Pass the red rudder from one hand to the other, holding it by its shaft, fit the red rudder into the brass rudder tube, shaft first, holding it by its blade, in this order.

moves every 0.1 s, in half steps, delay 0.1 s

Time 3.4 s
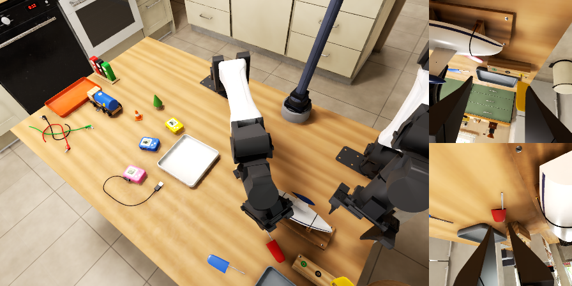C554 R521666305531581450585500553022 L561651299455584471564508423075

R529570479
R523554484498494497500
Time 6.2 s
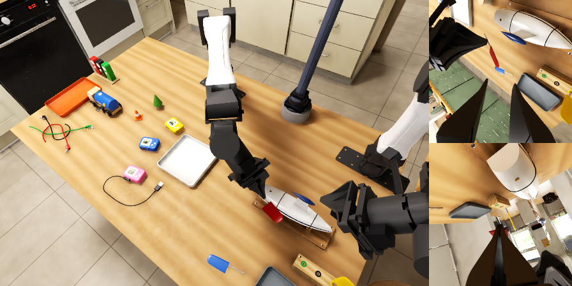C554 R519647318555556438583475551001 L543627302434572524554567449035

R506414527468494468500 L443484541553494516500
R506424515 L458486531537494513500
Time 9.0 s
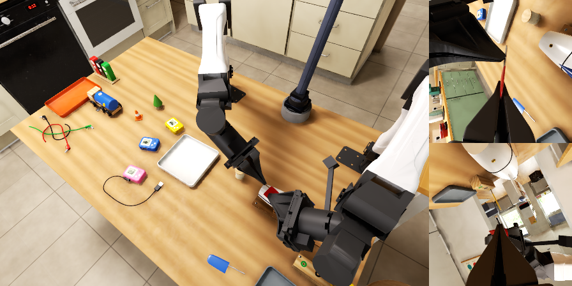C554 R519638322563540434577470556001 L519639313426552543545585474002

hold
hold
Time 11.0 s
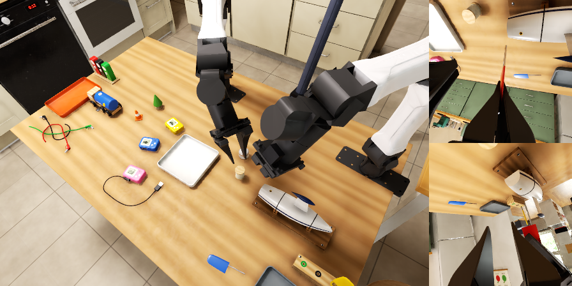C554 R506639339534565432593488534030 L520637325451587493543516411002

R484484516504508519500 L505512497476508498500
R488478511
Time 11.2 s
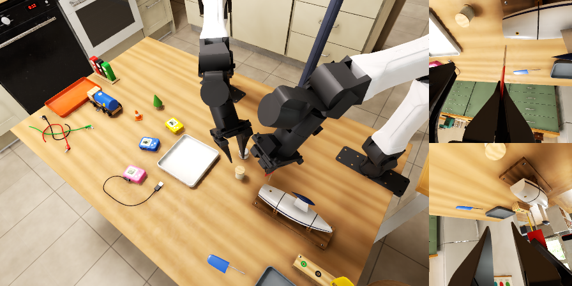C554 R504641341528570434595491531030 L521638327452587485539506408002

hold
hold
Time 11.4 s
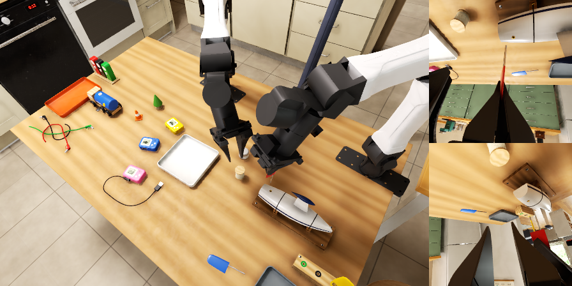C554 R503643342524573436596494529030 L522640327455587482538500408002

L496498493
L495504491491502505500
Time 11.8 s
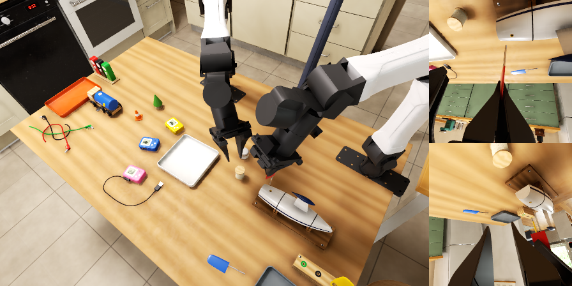C554 R503643342522573436596495528030 L521640326454587480538499408002

L497524479492502498500
L497532479493500495500
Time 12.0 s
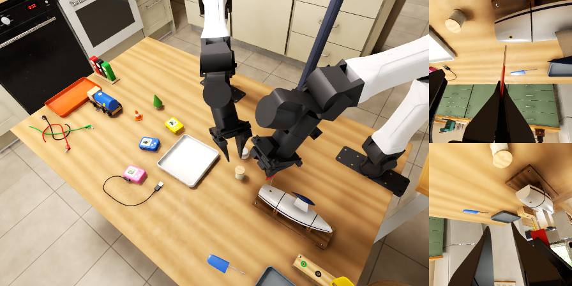C554 R503643342522573436596495528030 L522641326455587480538498408002

L497532479494500494500
L497534479
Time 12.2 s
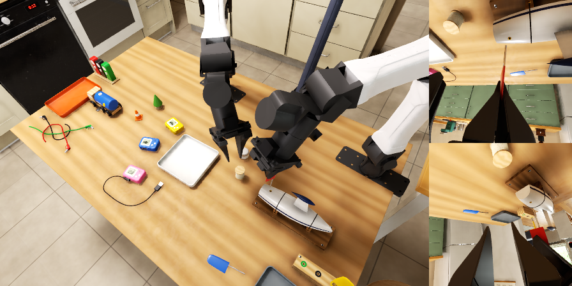C554 R503643342522573436596495528030 L522643325455587479538497407002

L498532480496498493500
L500526484
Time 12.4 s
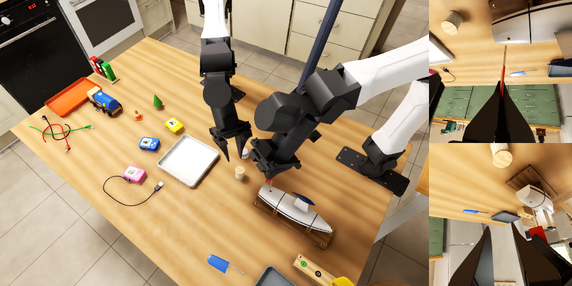C554 R503643342522573436596495528030 L521643325455587479537497407002

L499520487
hold
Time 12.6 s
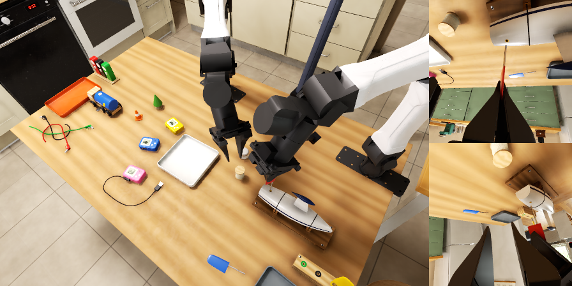C554 R503643342522573436596495528030 L522645324457588479538496407002

hold
L506516494502498495500
L511516503504496491500
L512520505506496490500
L512524505
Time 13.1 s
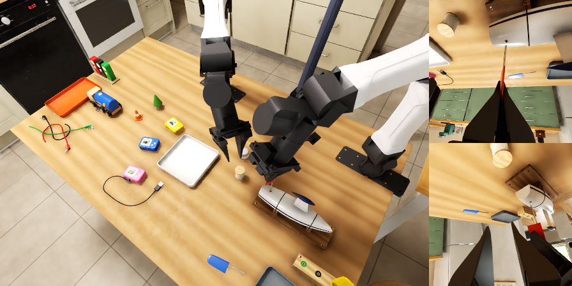C554 R503643342522573436596495528030 L522645324457588479538496408002

L512528505507496487500
L509530504
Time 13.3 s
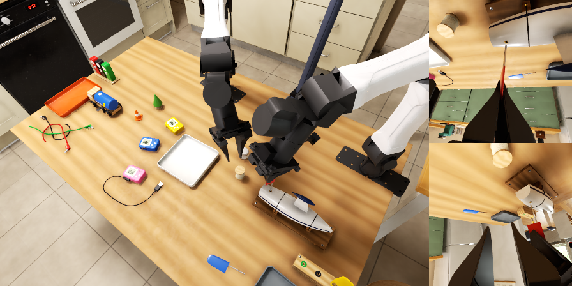C554 R503643342522573436596495528030 L522645324457588479538496408002

L500530500504496491500
L490528499503496494500
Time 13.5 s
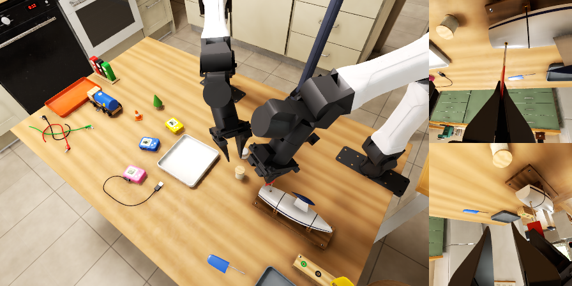C554 R503643342522573436596495528030 L522646324459589480538496408002

L485524497502496499500
L481520495
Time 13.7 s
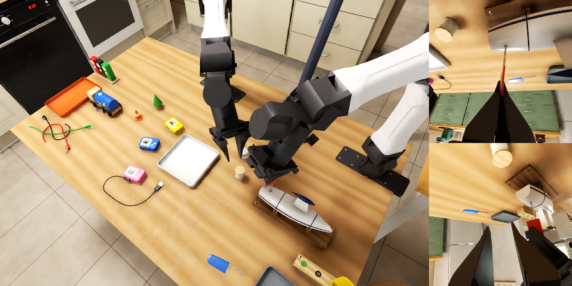C554 R503643342522573436596495528030 L522648324460589480538496408002

L480514493
L477510492500496504500
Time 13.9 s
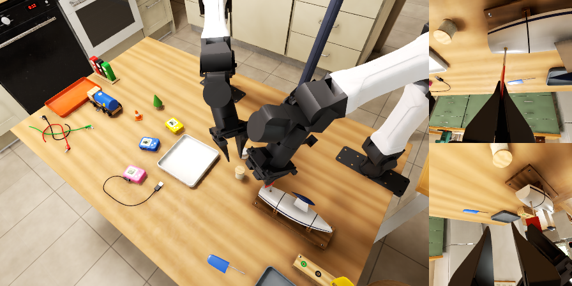C554 R503643342522573436596495528030 L521649324461590480538496408002

hold
hold
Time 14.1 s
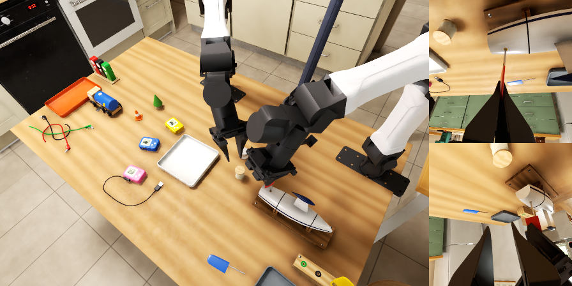C554 R503643342522573436596495528030 L521649324461590480538496408002

L481514495497498511500
L485522494495500516500
L485536494
L487550493496500514500
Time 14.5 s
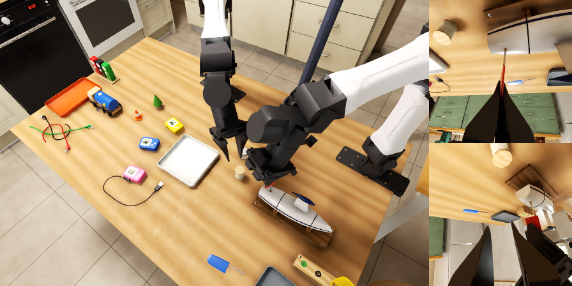C554 R503643342522573436596495528030 L521649324461590480538496408002

L487550493498500508500
L490546494
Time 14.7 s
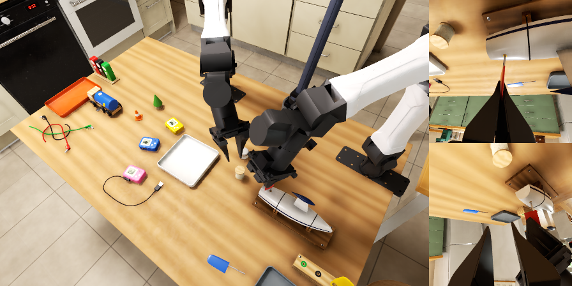C554 R503643342522573436596495528030 L522653324459589480538496408002

L494542497500500504500
L499536498501500502500
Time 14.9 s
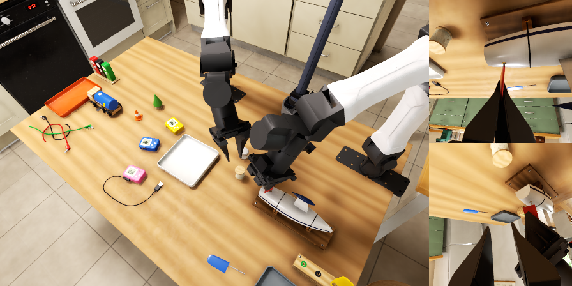C554 R503643342522573436596495528030 L522656324459589479538496408002

L499528498
hold
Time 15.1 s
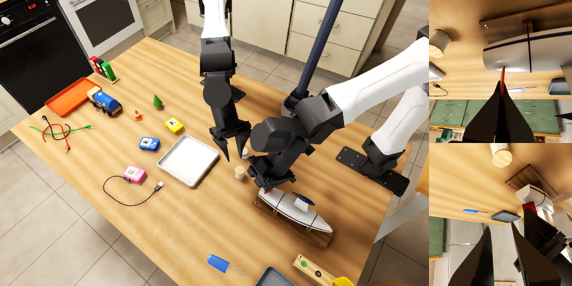C554 R503643342522573436596495528030 L522658324458588479538497408002

hold
L499526498502500499522
hold
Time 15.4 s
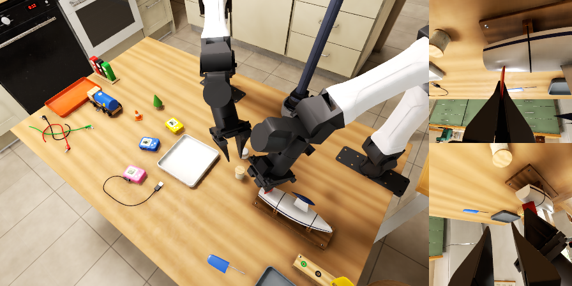C554 R503643342522573436596495528030 L522658324458588479538497408002

hold
hold
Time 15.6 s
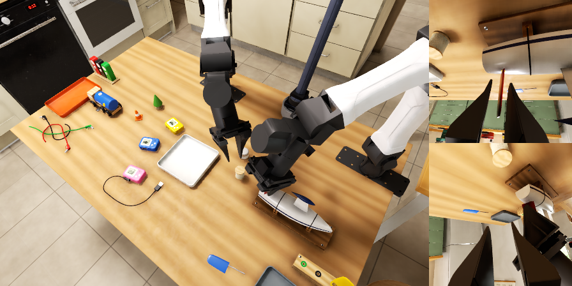C554 R503643342522573436596495528030 L522659324458589479538497408024

hold
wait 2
R495468512 L505496502
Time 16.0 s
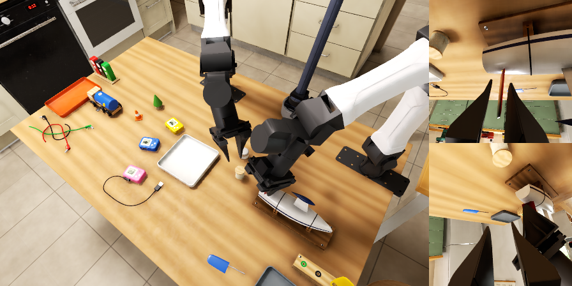C554 R503643342522573436596495528030 L522659324458588479538497408024

R491466526 L513472507
R487462542 L522438511
R481460559 L531400519500500500500
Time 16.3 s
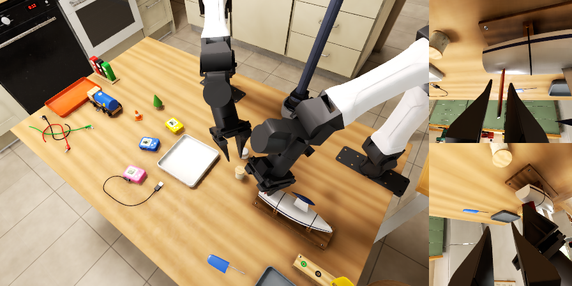C554 R503642343522573436596495528030 L522659324458588479538497408024

R478468575 L533364522
R476482583 L538350522
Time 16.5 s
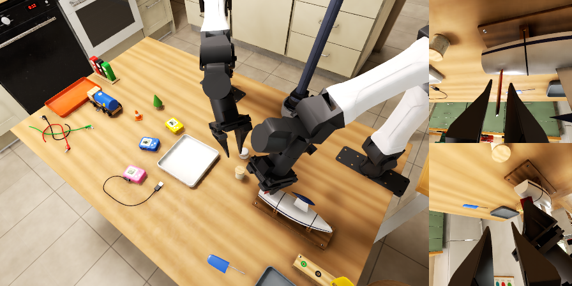C554 R502639344522572434596496528030 L523658325460589480538496408024

R476492576 L543370524
R481498564 L550406523
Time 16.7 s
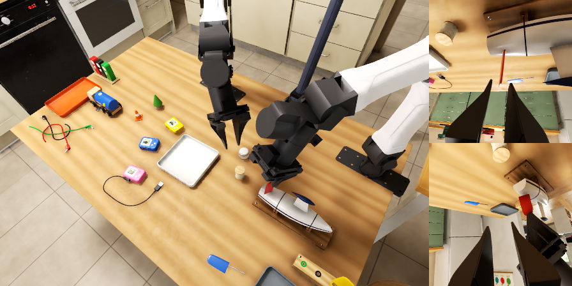C554 R500635349521570432596498527030 L524645326456587479538497407024

R488502548 L548446519
hold
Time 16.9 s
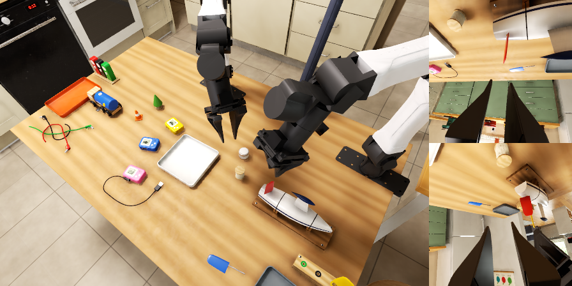C554 R499635352520570432596498527030 L524638326453586479537497407024

hold
hold
